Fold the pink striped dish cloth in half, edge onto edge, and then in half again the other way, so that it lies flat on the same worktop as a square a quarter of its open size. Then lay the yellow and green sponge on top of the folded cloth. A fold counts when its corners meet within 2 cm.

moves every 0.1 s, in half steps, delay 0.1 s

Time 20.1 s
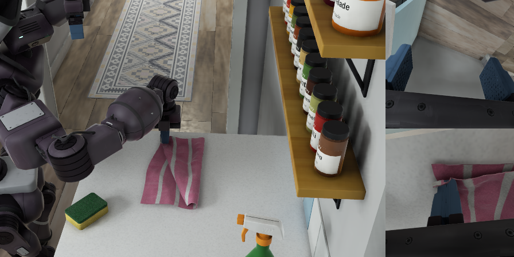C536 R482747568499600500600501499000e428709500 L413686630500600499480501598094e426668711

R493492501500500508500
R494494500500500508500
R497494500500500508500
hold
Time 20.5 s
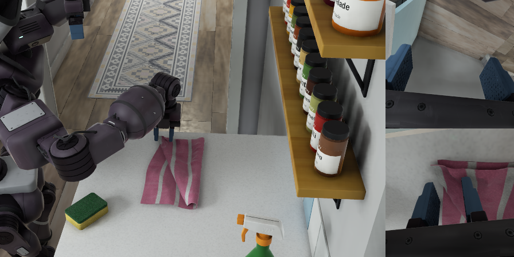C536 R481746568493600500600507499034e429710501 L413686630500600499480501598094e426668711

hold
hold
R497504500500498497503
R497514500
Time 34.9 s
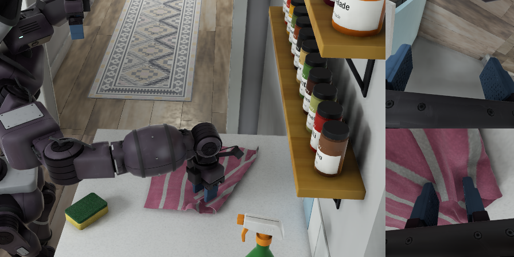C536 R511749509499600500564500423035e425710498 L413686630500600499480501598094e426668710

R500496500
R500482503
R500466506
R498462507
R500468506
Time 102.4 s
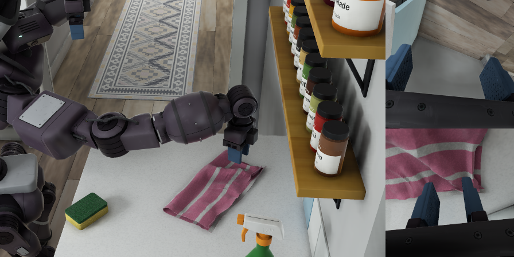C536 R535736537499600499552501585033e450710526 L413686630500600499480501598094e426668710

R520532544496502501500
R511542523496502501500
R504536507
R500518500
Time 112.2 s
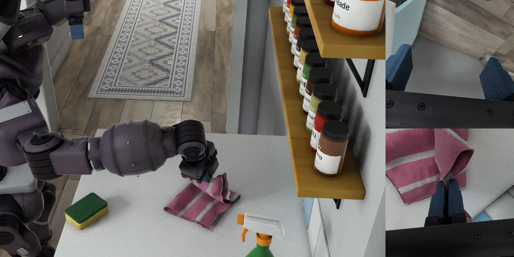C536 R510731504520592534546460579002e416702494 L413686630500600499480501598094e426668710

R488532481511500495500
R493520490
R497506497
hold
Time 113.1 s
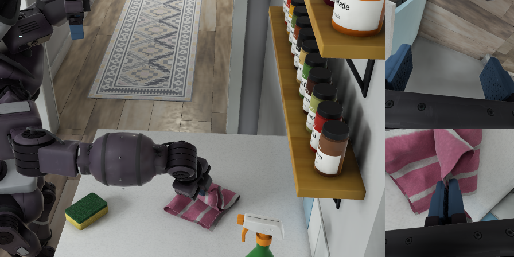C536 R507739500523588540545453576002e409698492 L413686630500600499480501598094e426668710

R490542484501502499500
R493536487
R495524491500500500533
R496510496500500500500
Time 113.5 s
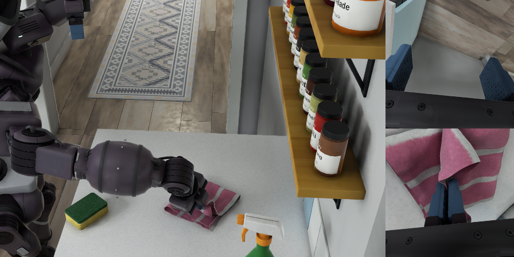C536 R505747497524588541545453576002e408697491 L413686630500600499480501598094e426668710

R497496497
R499490496
R499492496499500501500
R496498493491500505500
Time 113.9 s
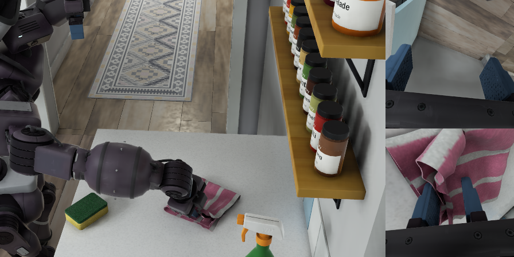C536 R504748496524588541545453576035e407697491 L413686630500600499480501598094e426668710

R492502486483500511500
R486506480476500515500
R485508476470500518500
R485508473467500518500
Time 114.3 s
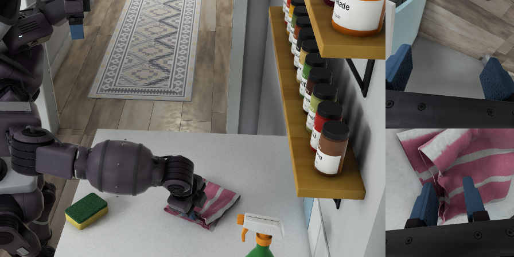C536 R503748493518594530548465580035e408697491 L413686630500600499480501598094e426668710

R484508471468500519500
R484502471470500518500
R485494476473502515500
R489484483484500510500
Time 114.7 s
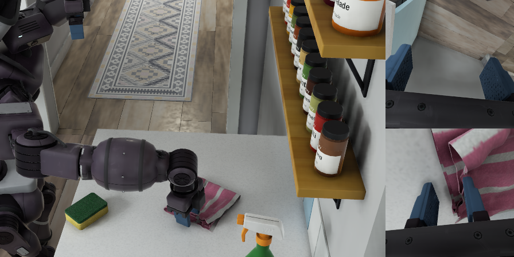C536 R499749487504600508551491586035e410700492 L413686630500600499480501598094e426669710

R493478490
R497476494499500501500
R497474497500502500540
R500476500500510500540
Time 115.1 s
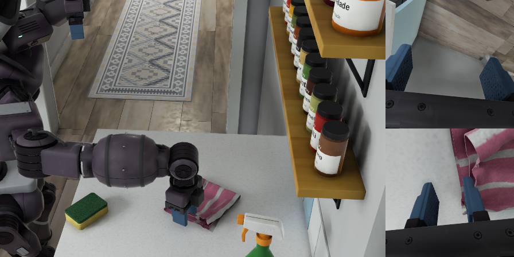C536 R498745484500600500551500586035e410699492 L413686630500600499480501598094e426668710

R501478501500524500540
R504478507500540500540
R507478510500554500540
R508476514501560499540
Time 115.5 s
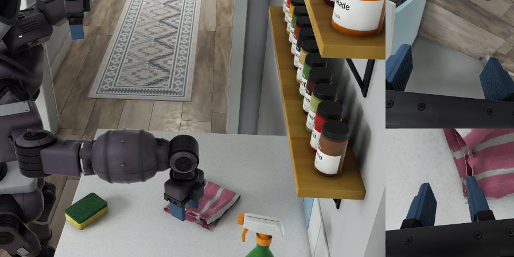C536 R498740485500600500565500576050e411699492 L413686630500600499480501598094e426669710

R511478517503562500529
R511482517501562501500
R512486519500562500500
R509488519501560499500e511502506
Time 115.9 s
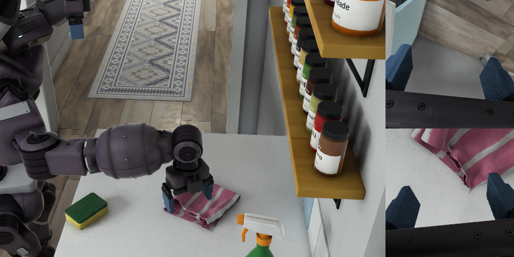C536 R500735488500600501592500539093e414702493 L413686630500600499480501598094e426668710

R508488517501560499500e510500504
R508490514500562500500e510504507
R510496513501562501500e513506505
R508496512503562500500
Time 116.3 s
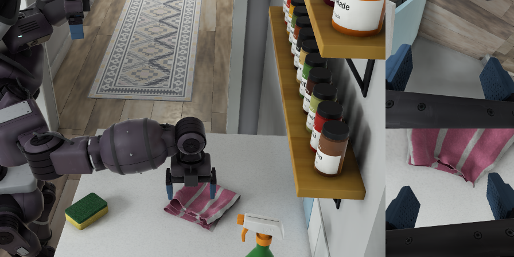C536 R502733492500600500600500495093e416703494 L412686630500600499480501598094e426668710

R505494509501558499500
R504494507500546500500
R504498507500532500500
R503500503500516500500
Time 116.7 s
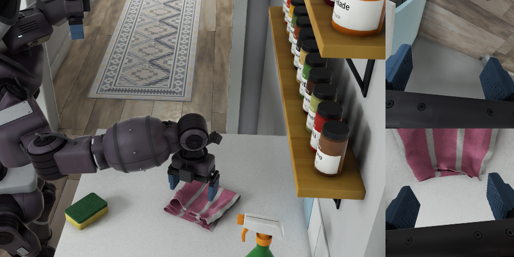C536 R503731494500600500589500455093e418703495 L412686630500600499480501598094e426668710

R500500500
hold
hold
hold
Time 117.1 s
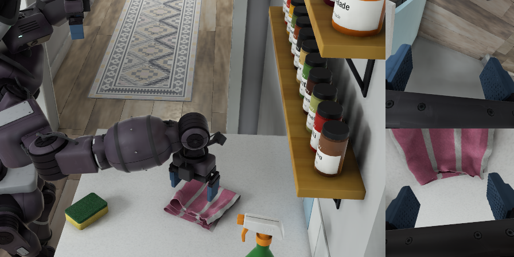C536 R504731494500600500586500449093e418704495 L413686630500600499480501598094e426668710

hold
hold
R499498499
hold
hold
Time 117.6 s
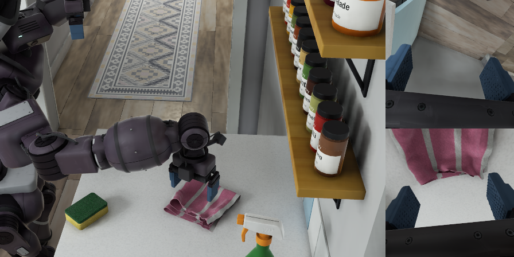C536 R504731494500600500586500449093e418704495 L413686630500600499480501598094e426668710

hold
R494512506500500500460
R486524511500500500460
R481532515500500500460
R481536515499500499460
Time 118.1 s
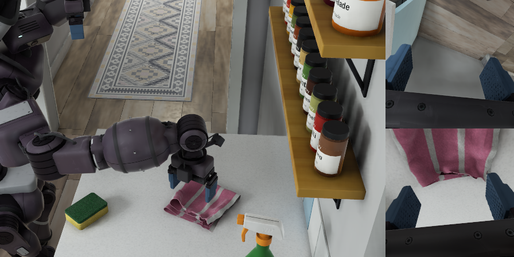C536 R502734495500600500586500449083e416702494 L413686630500600499480501598094e426668710

R483542511499500499460
R486542505500500500467
R487540498
R487540493
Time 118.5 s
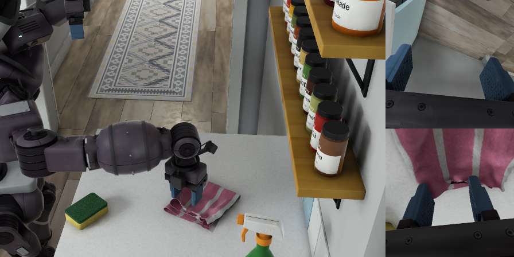C536 R498742497501600499586499449042e411699492 L413686630500600499480501598094e426668710

R489530491500500497500
R492522494
R496510496
hold
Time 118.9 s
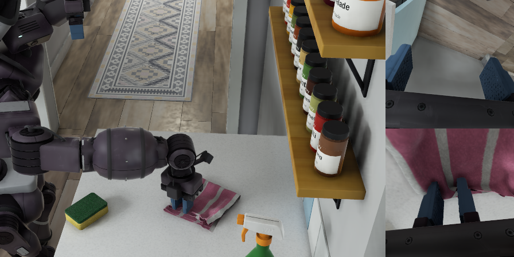C536 R496749496502600499586498449021e408697491 L413686630500600499480501598094e426668710

hold
hold
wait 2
R500502500
R500502500499500501500
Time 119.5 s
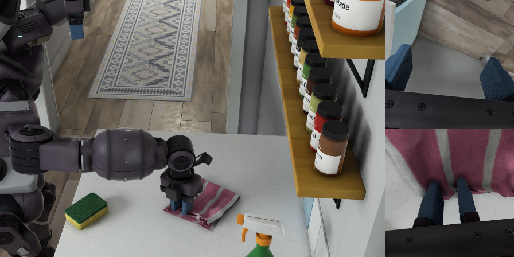C536 R496750496502600499586498449021e408697491 L413686630500600499480501598094e426668710

R500502500
R500504500
R503504497500498500515
R509502495
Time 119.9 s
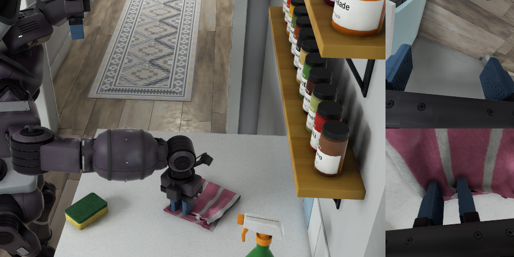C536 R496750496501600499586498449021e408697491 L413686630500600499480501598094e426668710

R514502492500500500529
R516502490
R514502492499500499540
R514502492499500499532
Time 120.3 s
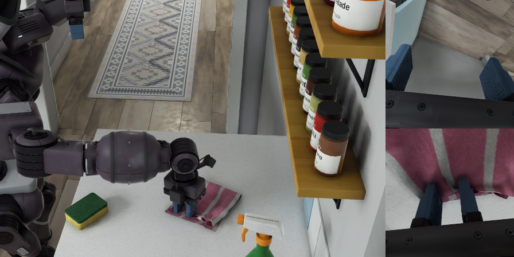C536 R498751494501600499586498449033e410700492 L413686630500600499480501598094e426668710

R514504492500500500532
R516502490
R514502492500500500518
R514502492
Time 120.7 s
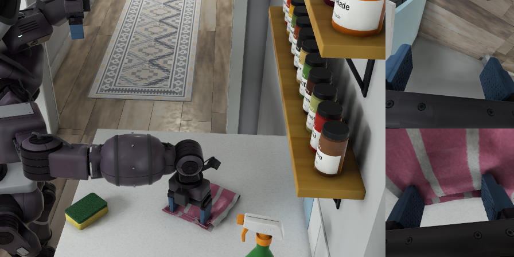C536 R501751492501600499586498449079e413703493 L413686630500600499480501598094e426668710

R510502493
R507504496
hold
hold
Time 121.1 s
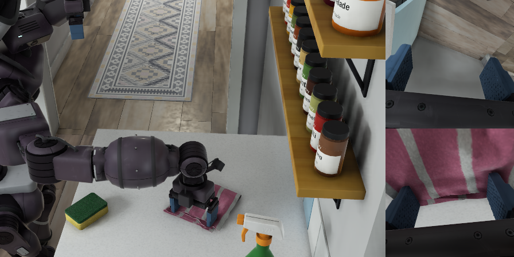C536 R504751491501600499586498449094e416705493 L413686630500600499480501598094e426668710

hold
R500484500
R501464501
R503440506500500500500
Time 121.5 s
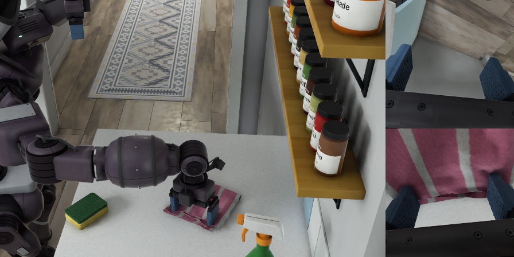C536 R504749491501600499586498449094e416705493 L413686630500600499480501598094e426669710

R503430511
R507432516
R509442519
R509456519501500501500
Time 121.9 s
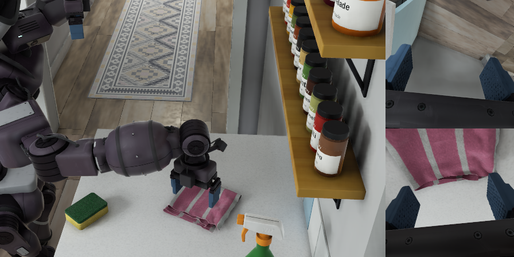C536 R505735494501600499586499449094e418705495 L413686630500600499480501598094e426668710

R505470511
R503486506
hold
hold
